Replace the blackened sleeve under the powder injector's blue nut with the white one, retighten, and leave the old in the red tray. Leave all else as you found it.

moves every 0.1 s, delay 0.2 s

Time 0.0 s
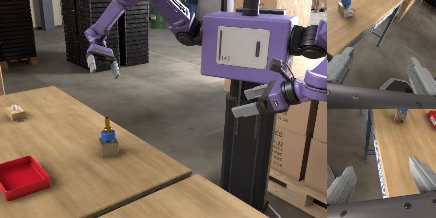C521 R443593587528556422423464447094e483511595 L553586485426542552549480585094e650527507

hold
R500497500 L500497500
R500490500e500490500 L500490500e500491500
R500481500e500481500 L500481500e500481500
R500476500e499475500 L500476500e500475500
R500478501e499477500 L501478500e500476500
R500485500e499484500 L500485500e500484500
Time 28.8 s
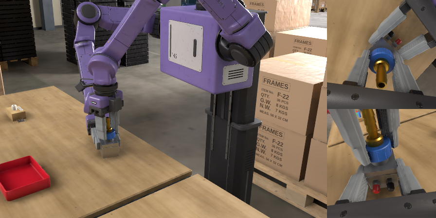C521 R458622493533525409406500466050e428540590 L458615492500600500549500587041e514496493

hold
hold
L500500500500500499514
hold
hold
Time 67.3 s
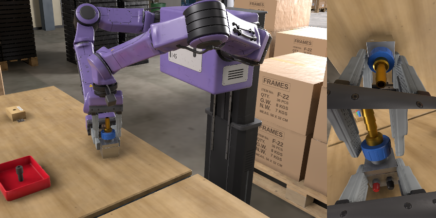C521 R458623493533526409406500466050e428541592 L458615492500600500405500468055e522524451

L500499500500430500500e495478517
L500499500499431500500
L500500500500431500500e495478520
L500499500500431500500
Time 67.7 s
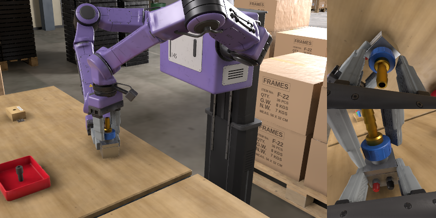C521 R458623493533526409406500466050e428541592 L458615492500600500458500409055e520516457

L501499500500430500500e494478524
L501499500500430500500
L500499500500431500500e494480527
L500500500500431500500
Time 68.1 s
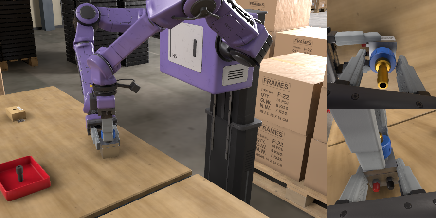C521 R458623493533526409406500466050e428541592 L458615492500600500537500407055e519508465

L500500500500431500500e494482530
L500500500500431500500
L500499500499431500500e494485533
L500499500499431500500
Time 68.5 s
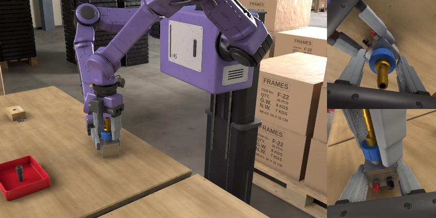C521 R458623493533526409406500466050e428541592 L458615492500600500593500463055e516502475

L500499501499431500500
L500499501500434500500e495491532
L500500500500453500500
L500500500500475501500
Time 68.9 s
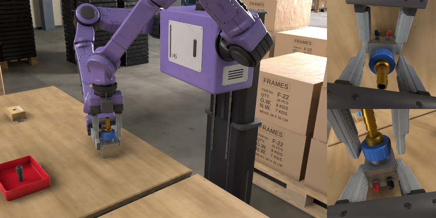C521 R458623493533526409406500466050e428541592 L458615492501600500591499541055e514498487

hold
hold
L501499500500500500500
hold
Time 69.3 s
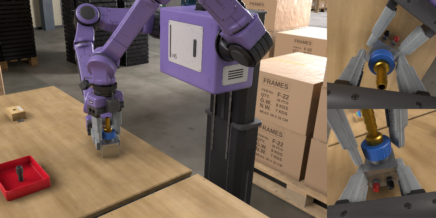C521 R458623493533526409406500466050e428541592 L458615492500600500574500568055e514497490

L501499501500500500460
L500500501500500500460
L500500500500500500460
L500500500500500500490
L500500500500512500490
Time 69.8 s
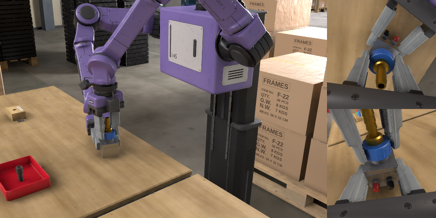C521 R458623493533526409406500466050e428541592 L458614492500600500573500568041e514497490

L501500500500534500490
L501500500500554500500e504507472
L501500500500565500500
L500500500500568500500e506513463
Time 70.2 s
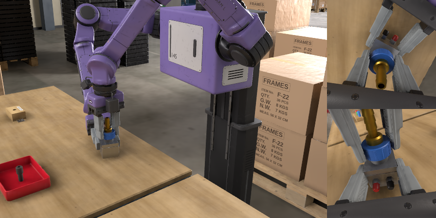C521 R458623493533526409406500466050e428541592 L458614492500600500586500551041e515498486

L500500500500569500500
L499500500501569500500
L499500500501569500500e507520465
L499500500501569500500
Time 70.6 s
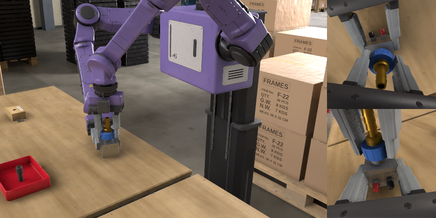C521 R458623493533526409406500466050e428541592 L458615492501600500597499474041e517502474

L500500500500569500500e507523468
L499500500500569501500
L499500500501569501500
L499500501501569500500e506524475
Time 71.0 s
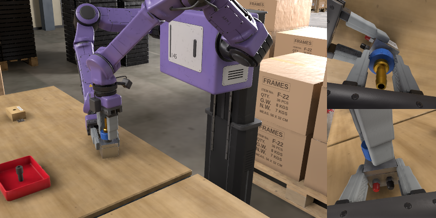C521 R458623493533526409406501466050e427541592 L458615492501600500548499412041e519509463

L499500501501569500500
L499500501501569500500e505525479
L499500501501570501500
L500500501501570501500e505524483
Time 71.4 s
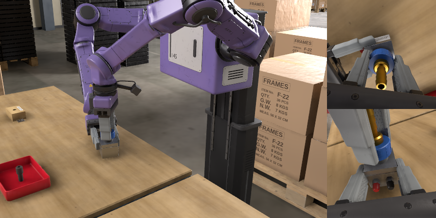C521 R457623493533526409406501466050e427541592 L458615492501600500470500405041e521517456

L500500502501570501500e505525484
L500500502501569500500
L500500502501569500500e503524488
L500500502501569500500
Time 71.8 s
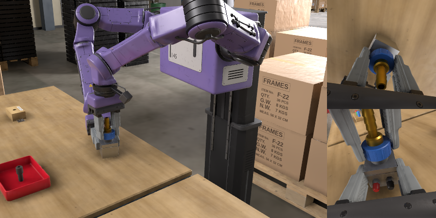C521 R458623493533526409406500466050e427541592 L458615492501600500410500456041e522525450

L500500502501570500500e504522490
L500500502501570500500
L500500502501570500500e503523492
L500500502501569500500
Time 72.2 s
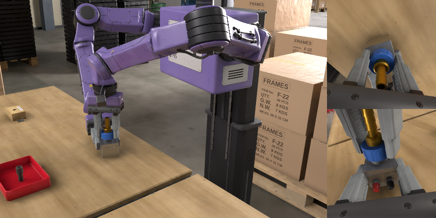C521 R458623493533526409406500466050e427541592 L458615491501600500406501535041e523532447

L500500502501569500500e502523494
L500501502501570500500
L501501502501570500500
L501500501501570500500e503519496
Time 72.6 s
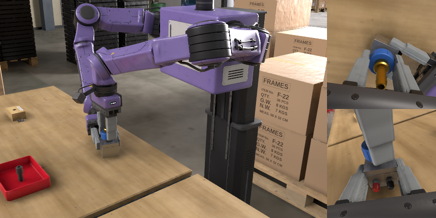C521 R458623493533526409406500466050e428541592 L458615492501600500460501592041e524539445

L501500501501569500500
L501500501500569500500e504520496
L500500501500570500500
L500500501500558500500
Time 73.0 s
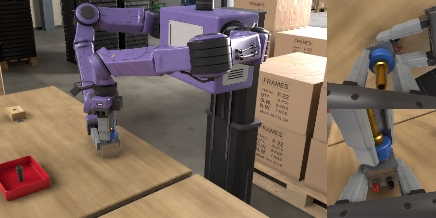C521 R458623493533526409406500466050e428541592 L458615492501600500539500592041e525545444

L500500500501536500500
L500500500
hold
L500500500500501500500
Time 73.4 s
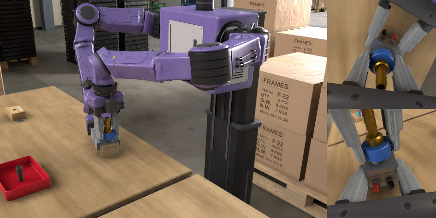C521 R458623493533526409406500466050e428541592 L458615492501600500584500554041e525548443

hold
L500500501500500500514
hold
hold
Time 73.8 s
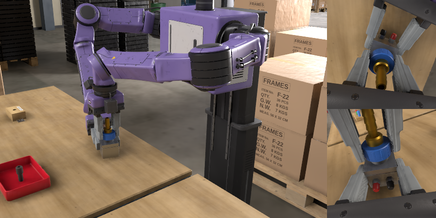C521 R458623493533526409406500466050e428541592 L458615492501600500585499552044e525548443

hold
L501500500500497500500
L501500500500478500500e500498500
L500499500500456500500
L500499500500440500500
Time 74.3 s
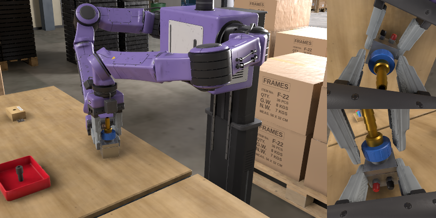C521 R458623493533526409406500466050e428541592 L458615492501600500584499554055e525548443

L500499500499433500500e498484502
L500500500499431500500
L501500501499430500500
L501500501500430500500e499482503
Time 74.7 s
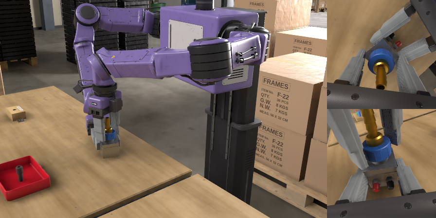C521 R458623493533526409406500466050e428541592 L458615492501600500533500595055e525543444

L501499500500431500500
L500499500500431500500e499482504
L500499500499431500500
L500500500499430500500e497482506
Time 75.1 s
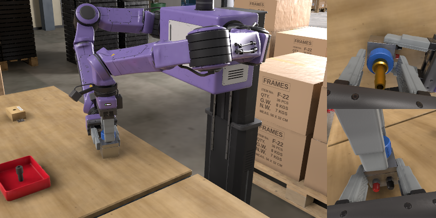C521 R458623493533526409406500466050e428541592 L458615492501600500454500589055e524537445

L500500500499430500500
L500499500500430500500e497482508
L500499501500431500500
L500499501500431500500e497480510
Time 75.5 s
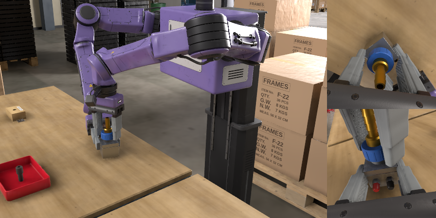C521 R458623493533526409406500466050e428541592 L458615492500600500404500527055e523530448

L501499500500431500500
L501500500499430500500e496478512
L501500500499430500500
L500500501500431500500e495478516
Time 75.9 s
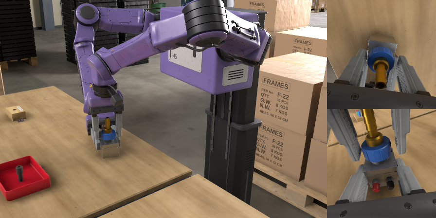C521 R458623493533526409406500466050e428541592 L458615492500600500414500450055e522523452

L500499501500431500500
L500499500500431500500e495478519
L500499500500430500500
L500500500500430500500e495478522
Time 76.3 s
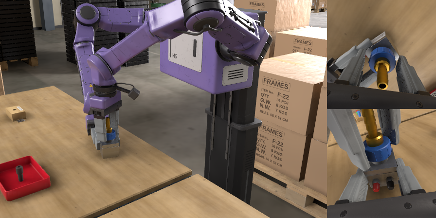C521 R458623493533526409406500466050e428541592 L458615492500600500477500403055e520515458

L500500500500430500500
L500499500499431500500e494479527
L501499500499431500500
L501499500499431500500
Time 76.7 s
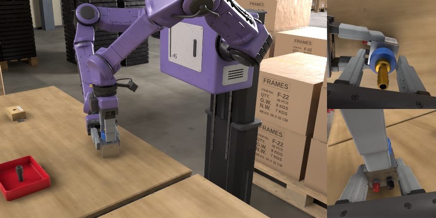C521 R458623493533526409406500466050e428541592 L458615492501600500555500417055e518507466

L501500500500431500500e494482532
L500499500500431501500
L499499500500434501500e495488530
L500499500500453500500
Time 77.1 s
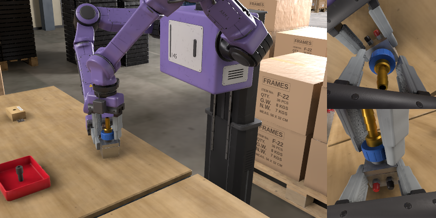C521 R458623493533526409406500466050e428541592 L458615492501600500598499482055e516501477

L500500500500475500500
hold
hold
hold
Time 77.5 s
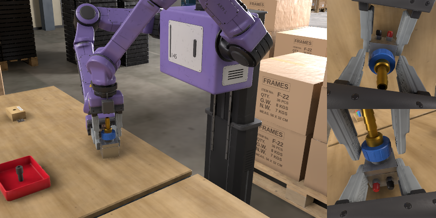C521 R458623493533526409406500466050e428541592 L458615492500600500594500533055e515499483

L501500501500500500460
L501500501500500500460
L500499501500500500460
hold
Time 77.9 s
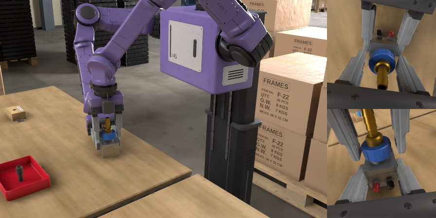C521 R458623493533526409406500466050e428541592 L458615492500600500594500533041e515499483

L500499500500504500500
L500500500500522500500
L500500500500543500500
L500500500500558500500e505512470
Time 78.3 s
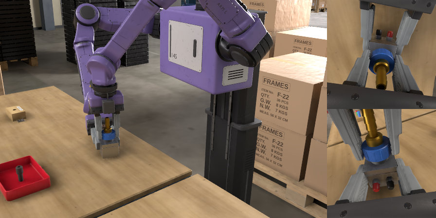C521 R458623493533526409406500466050e428541592 L458615492501600500595499531041e515499483

L500500500500565500500
L500500500501566500500
L500500500501567500500e507520467
L500500500501567500500
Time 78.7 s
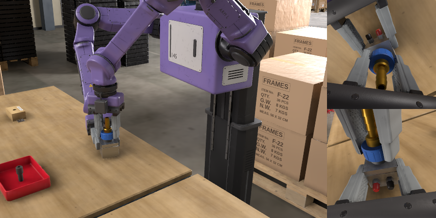C521 R458623493533526409406500466050e427541592 L458615492501600500591499458041e517503472

L499500500501567500500e507523469
L499500500501567500500
L499500500501567500500e506524474
L499500501501567501500
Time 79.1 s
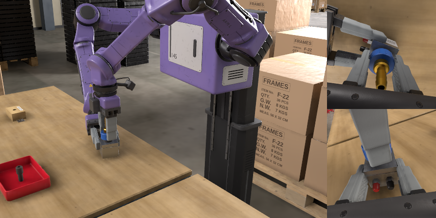C521 R458623493533526409406501466050e428541592 L458615492501600500535499406041e519510462

L500500501501567501500e506525478
L500500501501567501500
L500500501501567500500e505525482
L499500501501567500500
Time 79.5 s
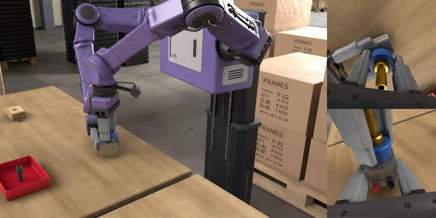C521 R458623493533526409406500466050e428541592 L458615492501600500459500409041e521518455

L499500501501567500500e504525485
L499500502501567500500
L500500502501567501500e504523488
L500500502501567501500
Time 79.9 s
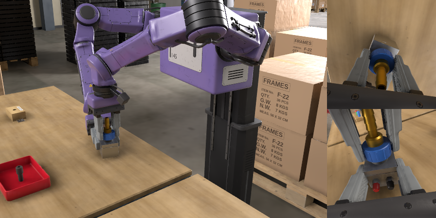C521 R458623493533526409406501466050e427541592 L458615492501600500406501465041e522526450

L500500502501567500500e504523490
L500500502501567500500
L500500502501567500500
L500500502501568500500e503518494
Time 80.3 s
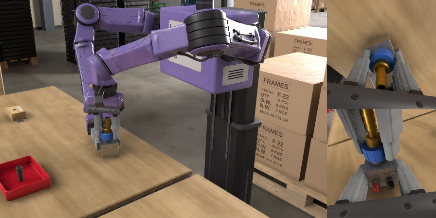C521 R458623493533526409406500466050e427541592 L458615492501600500409501541041e523533447

L500500502501568500500
L500500502501568500500e502521495
L500500501501567500500
L501500501501567500500e504520495
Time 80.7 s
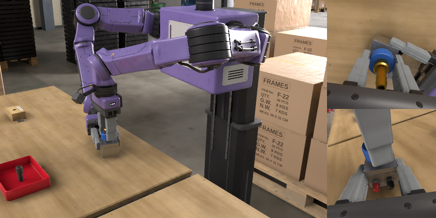C521 R458623493533526409406500466050e428541592 L458615492501600499464501593041e524539445

L501500501501566500500
L501500501501562500500e503518497
L500500501501557500500
L500500501500554500500
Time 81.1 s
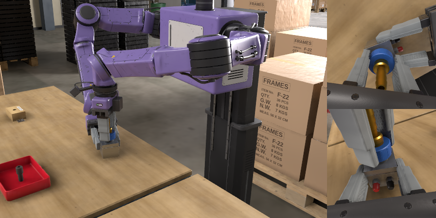C521 R458623493533526409406500466050e428541592 L458615492501600500539500592041e525545444

L500499501500551500500e501513498
L501500501500537500500
hold
L501500500500509500500
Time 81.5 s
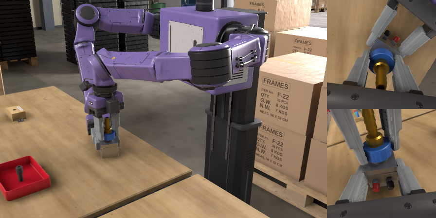C521 R458623493531526409405500468050e427542593 L458615492500600500579500562042e525548443

hold
hold
hold
L500500501500501500529
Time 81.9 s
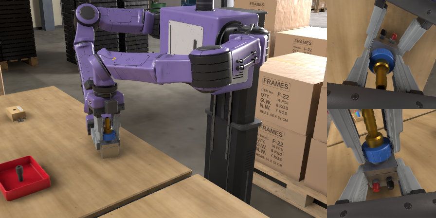C521 R458623493532526409406500467050e427541592 L458615492500600500585500552041e525549443

hold
hold
hold
R500499500500500500540 L501497500
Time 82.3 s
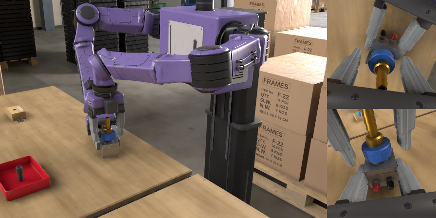C521 R458623493533526409406500465050e428541592 L458615492500600500585500552070e525549443

R500499501500500500540 L501493500
R499498503500500500539 L501485500
R498497508 L500476500
R494492516 L499465500500500500524
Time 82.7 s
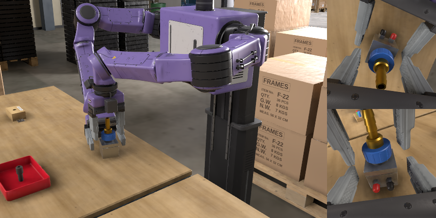C521 R458622493533526409406500465094e428541592 L458613492500600500586500552070e526548443

R490486528 L499456500e501479501
R486480538503500501500 L501448498
R484475544507500503500 L503443493
R484472545511500504500 L507443484
